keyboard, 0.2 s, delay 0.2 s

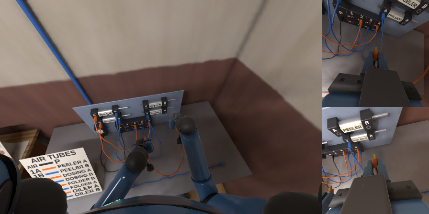R 74 612 394, -14 77 63, 98 0 21, 16. L -86 656 281, 1 75 66, 96 -21 21, 16. Base. Camera 1722, 0 78 62, 100 0 0

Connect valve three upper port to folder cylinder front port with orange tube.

R> a7 f38 w9 x16 L> a7 f43 s6 x16
